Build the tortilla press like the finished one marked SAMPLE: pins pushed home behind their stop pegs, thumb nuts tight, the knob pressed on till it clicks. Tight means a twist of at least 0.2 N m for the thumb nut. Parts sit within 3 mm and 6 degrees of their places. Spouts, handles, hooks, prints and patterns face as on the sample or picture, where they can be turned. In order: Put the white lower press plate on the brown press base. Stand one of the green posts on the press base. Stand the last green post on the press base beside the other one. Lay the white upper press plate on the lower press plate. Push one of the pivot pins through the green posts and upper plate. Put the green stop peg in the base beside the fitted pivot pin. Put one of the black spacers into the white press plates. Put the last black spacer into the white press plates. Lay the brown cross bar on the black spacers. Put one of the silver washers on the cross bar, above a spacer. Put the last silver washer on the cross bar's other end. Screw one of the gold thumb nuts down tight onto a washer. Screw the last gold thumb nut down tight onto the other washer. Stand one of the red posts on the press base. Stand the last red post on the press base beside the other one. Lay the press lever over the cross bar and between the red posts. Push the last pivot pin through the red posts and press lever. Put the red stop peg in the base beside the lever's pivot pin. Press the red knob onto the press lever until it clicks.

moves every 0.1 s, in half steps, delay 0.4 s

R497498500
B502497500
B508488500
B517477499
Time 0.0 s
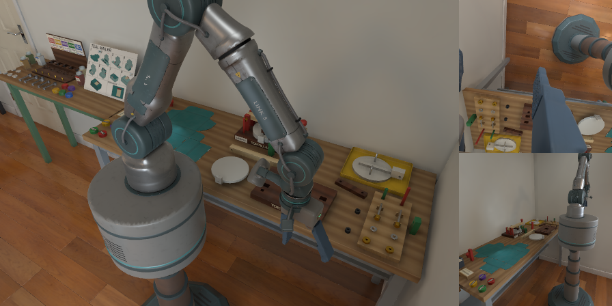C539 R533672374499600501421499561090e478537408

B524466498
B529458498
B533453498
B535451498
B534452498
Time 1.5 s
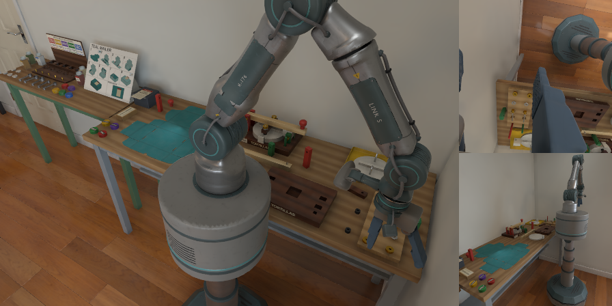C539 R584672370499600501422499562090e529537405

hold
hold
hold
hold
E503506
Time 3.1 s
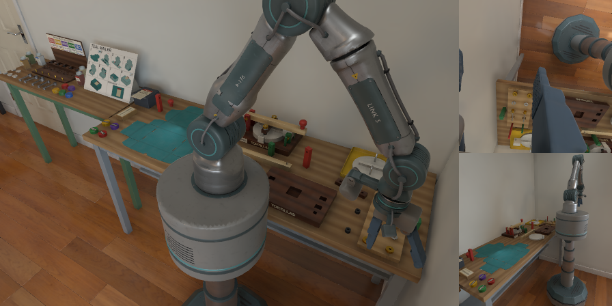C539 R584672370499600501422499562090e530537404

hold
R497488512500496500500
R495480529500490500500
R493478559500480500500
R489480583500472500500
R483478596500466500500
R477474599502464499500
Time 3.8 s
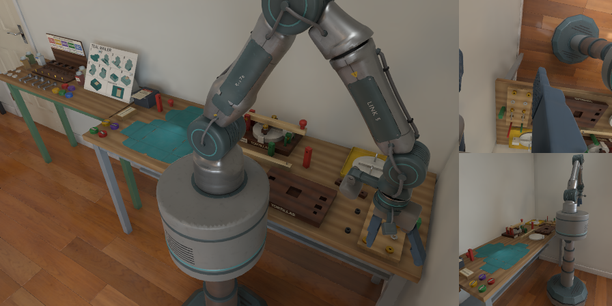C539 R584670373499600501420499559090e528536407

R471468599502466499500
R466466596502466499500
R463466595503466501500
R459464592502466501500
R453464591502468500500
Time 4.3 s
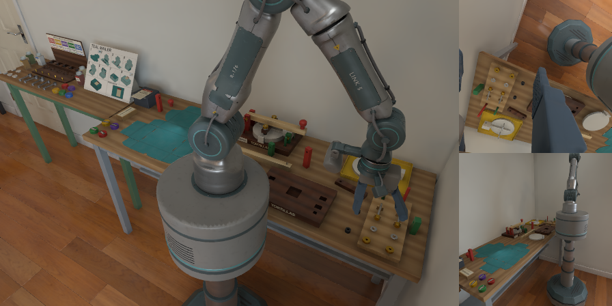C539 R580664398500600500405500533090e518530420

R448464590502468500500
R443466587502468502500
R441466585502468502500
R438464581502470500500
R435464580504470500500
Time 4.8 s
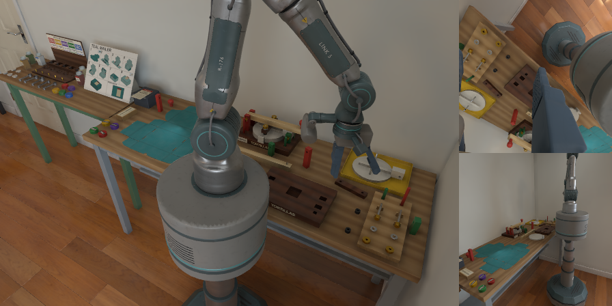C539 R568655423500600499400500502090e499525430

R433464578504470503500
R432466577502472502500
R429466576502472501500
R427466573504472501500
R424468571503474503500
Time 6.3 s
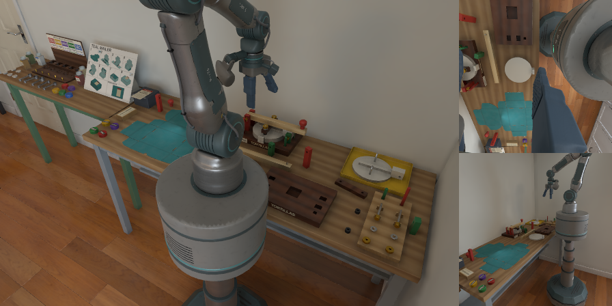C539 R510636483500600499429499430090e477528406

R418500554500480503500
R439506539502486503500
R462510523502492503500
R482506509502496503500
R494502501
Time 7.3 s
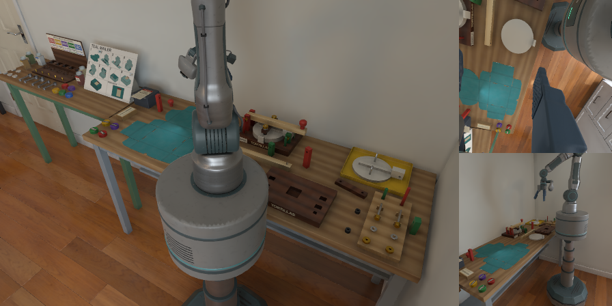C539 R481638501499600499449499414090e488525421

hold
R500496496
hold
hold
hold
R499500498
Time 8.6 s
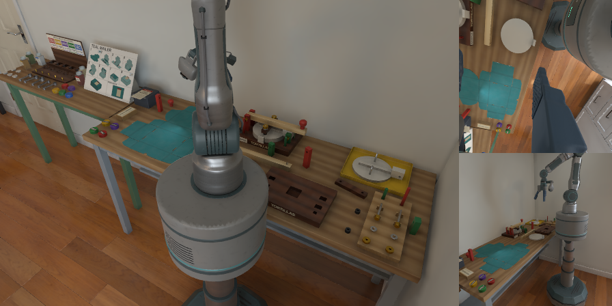C539 R481640501499600499449499414090e488528420

R499550498e500540507
R499548498e499540505
R499540498e500540500
R500536496e501540497
R500538496e499540498
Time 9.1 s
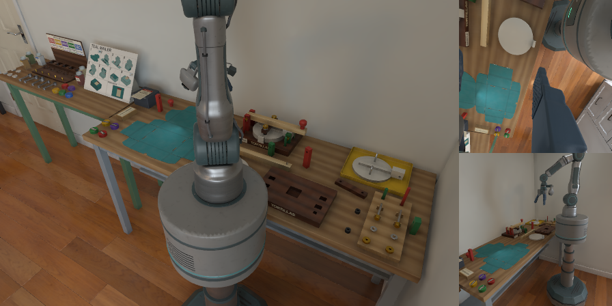C539 R481651501499600499449499414090e488538421

R501536497e499540498
R499538498e500540500
R499536498e500540500
R499538498e500540500
R501538497e500540500
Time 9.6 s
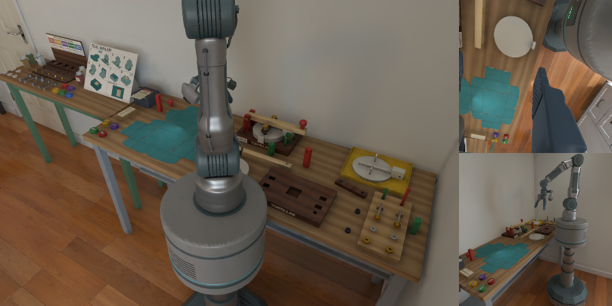C539 R481662501499600499449499414090e488547422

R501538497e500540500
R499536498e501540497
R499540498e500542500
R501540497e500542500
R501538497e501542497
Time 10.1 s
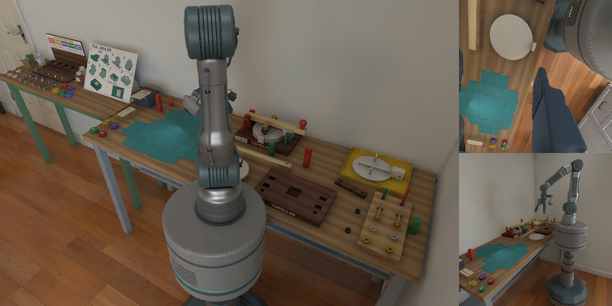C539 R481673501499600499449499414090e488558422

R498538497e500542500
R498538497e500540500
R499538498e500540500
R501540497e500542500
R501538497e500542500
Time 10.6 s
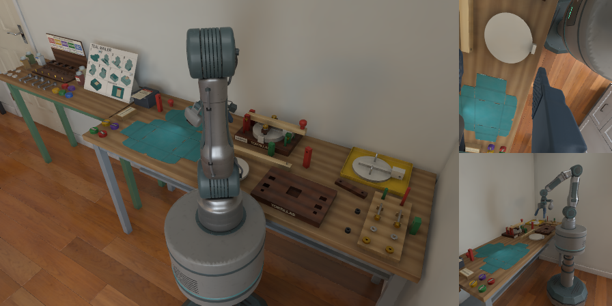C539 R481684501499600499449499414090e488569422

R499538498e500540500
R499536498e500540500
R499538498e500540500
R501538497e500540500
R501538497e500540500
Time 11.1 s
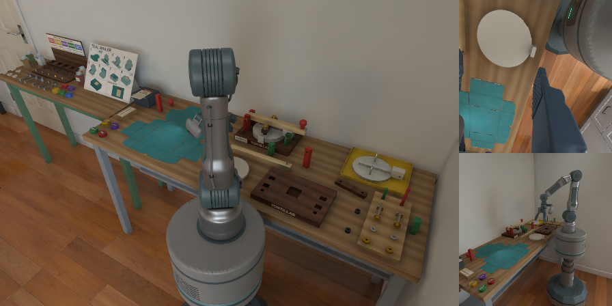C539 R481696501499600499449499414090e488583422

R499536498e499540498
R499538498e500540500
R499538498e500540500
R501538497e500540500
R501536497e499540498
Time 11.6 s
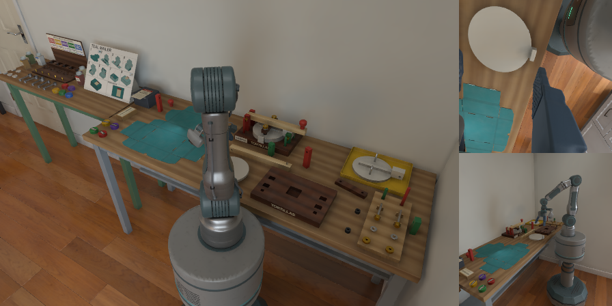C539 R481707501499600499449499414090e488594421

R499538498e500540500
R499536498e501542497
R499530498e500542493
R501522497e500536493
R501516497e501524497
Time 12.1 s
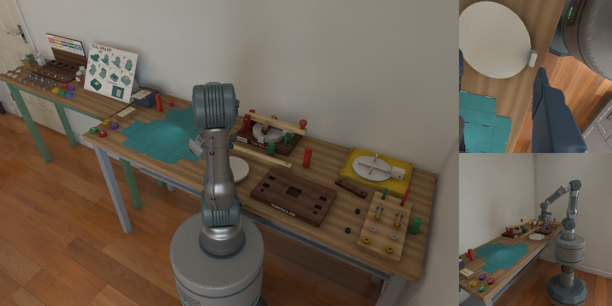C539 R481717501499600499449499414090e488602421

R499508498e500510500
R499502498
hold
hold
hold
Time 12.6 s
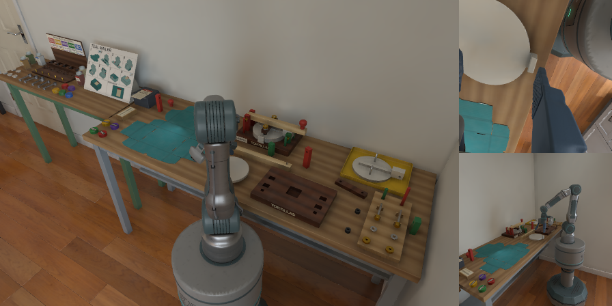C539 R481725501499600499449499414090e488612420

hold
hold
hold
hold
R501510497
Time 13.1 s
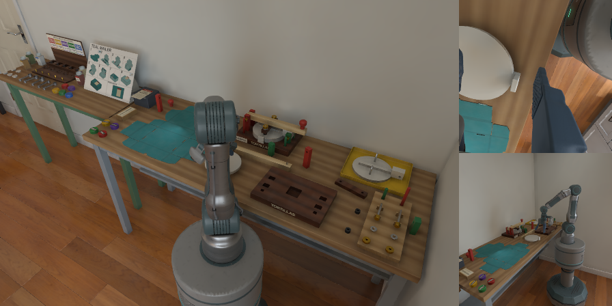C539 R481725501499600499449499414090e488612420

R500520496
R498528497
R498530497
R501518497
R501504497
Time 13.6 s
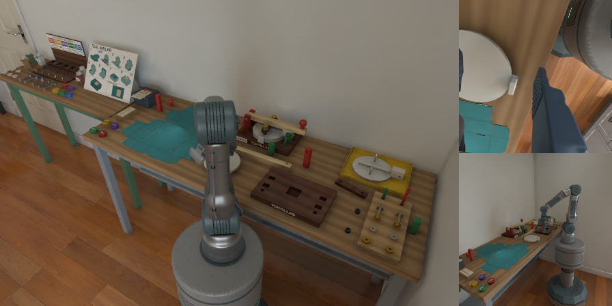C539 R481726501499600499449499414090e488612421

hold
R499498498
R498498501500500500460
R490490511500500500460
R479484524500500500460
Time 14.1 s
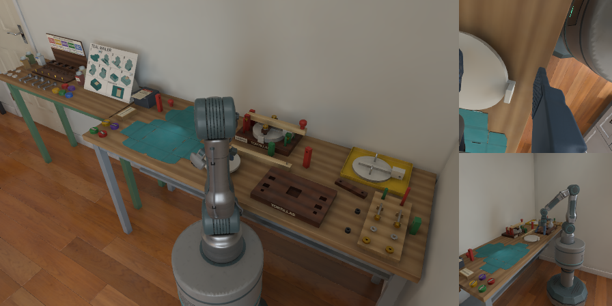C539 R481732501499600499449499414090e488612424

R465486547
R455494560500502500460
R461506552500502500473
R477516531
R488512512
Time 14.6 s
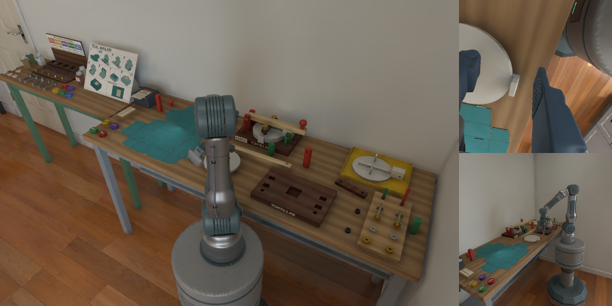C539 R477730506499600499449499414049e488612430

hold
R501498497
hold
hold
hold
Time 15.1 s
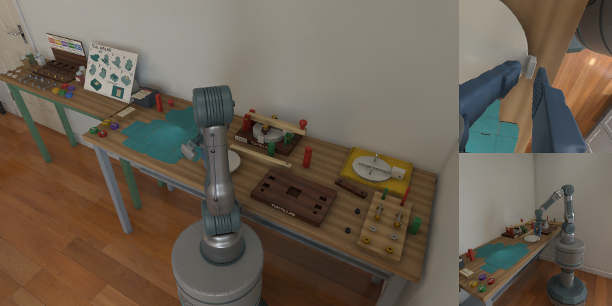C539 R471732515500600498448498415022e486612440

R503508498
R503518498
R503526498
R502528499
R502524499
R501516502
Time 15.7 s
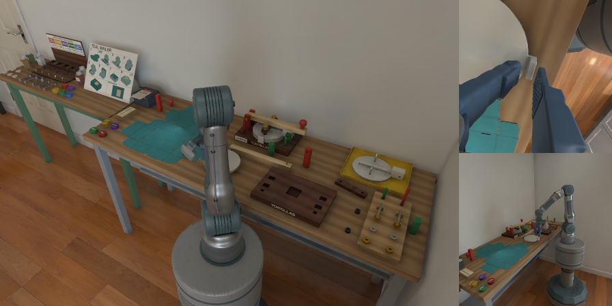C539 R471734515499600499448499415022e486612441

hold
hold
R501498497502500499477
hold
hold
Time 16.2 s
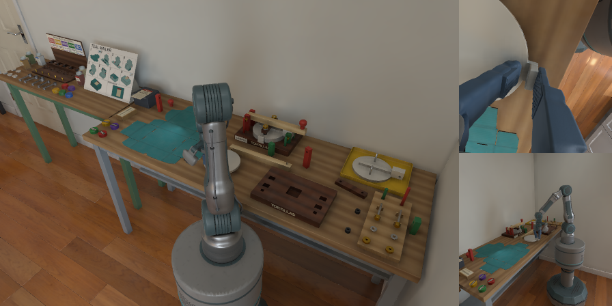C539 R472740515500600498448498415022e485613446

hold
hold
hold
R502480496
R509464492
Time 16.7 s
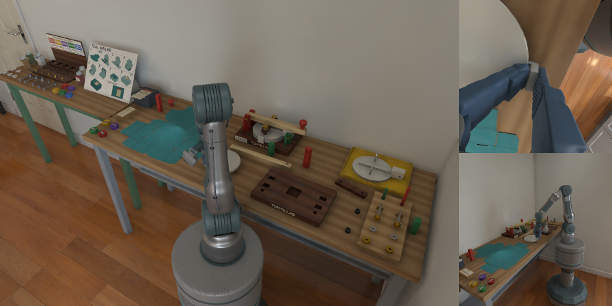C539 R472740515500600499448499415011e485613446

R533462477
R557468460
R570474450502502499500
R574480449
R576482448
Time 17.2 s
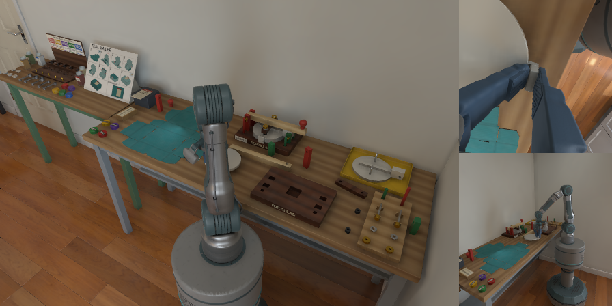C539 R475735513499600498448498415011e486612440

R577484446501500497500
R577484446
R575486447
R575488447
R577488446
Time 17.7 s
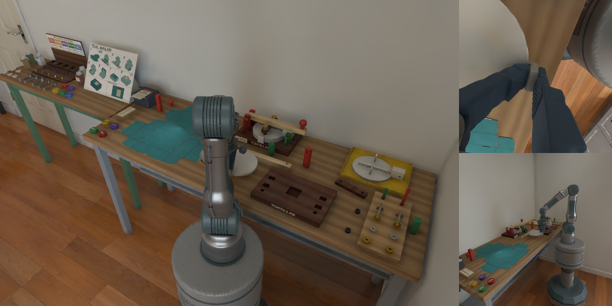C539 R495730500498600499447498415011e487612423

R577488446501502497500
R577490446
R577492446
R578494447
R576496448
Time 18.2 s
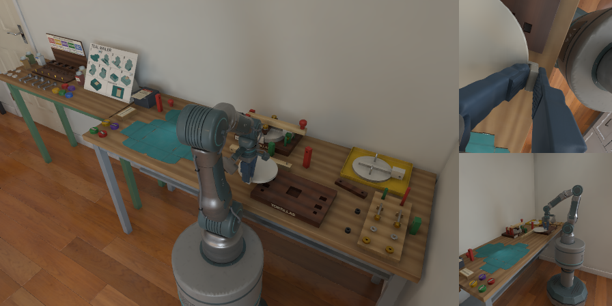C539 R513728487497600499447498415011e481613416

R576496448
R577496445500502496500
R572500449
R552510463
R532520479
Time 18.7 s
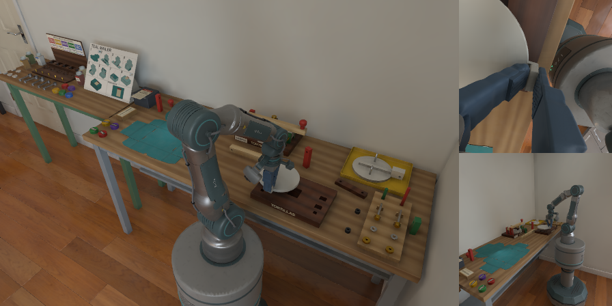C539 R533727474497600500446498416011e475613419

R513514491
hold
R499496498
R500496500503500498500
hold
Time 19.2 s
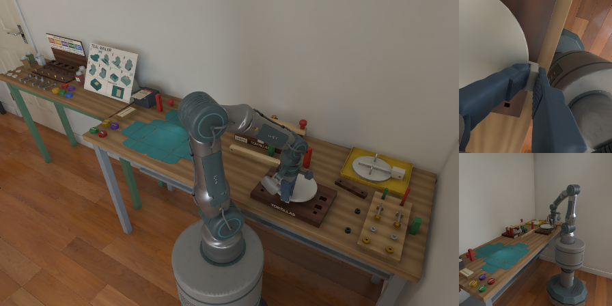C539 R548731464498600499446498416011e480612427

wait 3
R497496499
R497496499503500498500
R498496501
hold
hold
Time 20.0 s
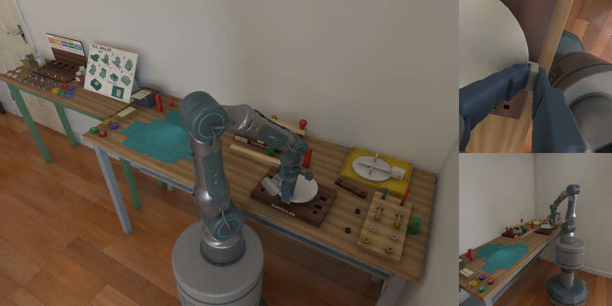C539 R548731464498600500446499416011e480612427

hold
R494500499
R491504501501498497500
R494508502
R498510501
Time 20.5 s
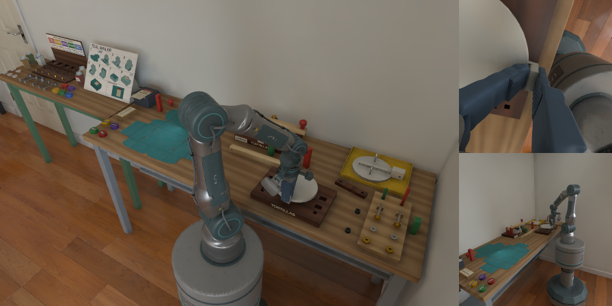C539 R548731464499600500446500416011e480612427

R499516498
R497518499
R498522501
R501520502
R502514503
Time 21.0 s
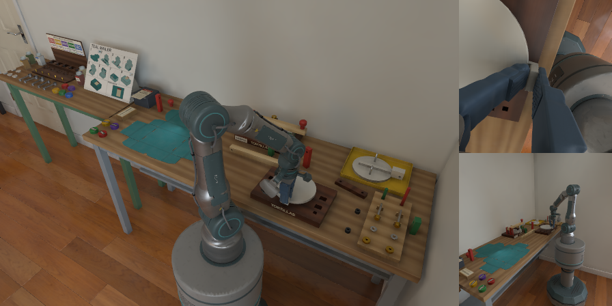C539 R547734464500600501446501416011e480612427

hold
hold
hold
R503496505493500504500
R503488505492500505500
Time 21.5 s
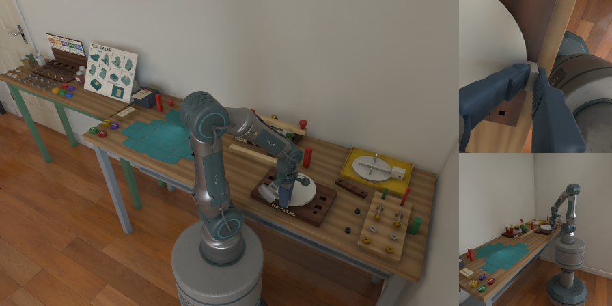C539 R546737464501600502446503416011e481612428

R502482503492500505500
R502476503492500505500
R500476500493500504500
R497478499495500503500
R496484498
hold
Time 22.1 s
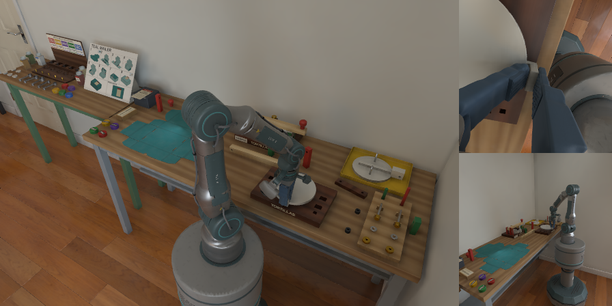C539 R546734464498600497446497416011e483612428

R499496498
hold
hold
R500500500508500494500
R500504500515500490500
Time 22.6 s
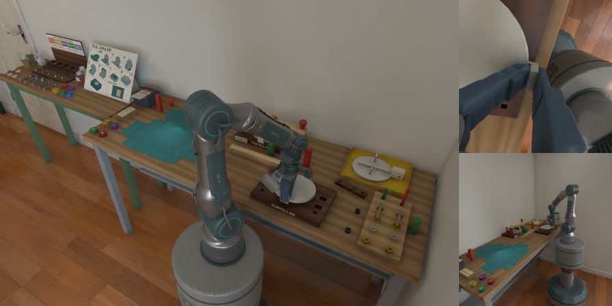C539 R546731464495600493446491416011e483612428

R499506498513500491500
R497510499
R501516502
R500520500
R499518498
R497512499
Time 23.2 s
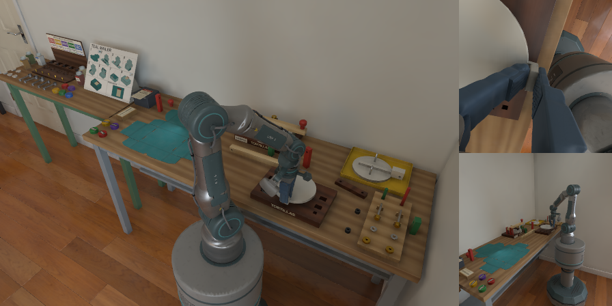C539 R546732464499600499446499416011e480612427

R497504499
hold
hold
R500500500500500500510
hold
